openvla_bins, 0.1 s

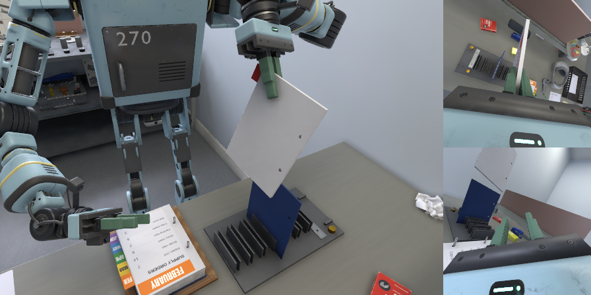R -170 148 565, 96 -10 -26, -27 -9 -96, 36. L 99 -104 520, 18 98 2, -73 15 -67, 7. Base. Camera 1385, 7 -79 -61

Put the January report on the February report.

128 128 128 128 128 128 83 113 142 128 124 113 136 0 128 128 128
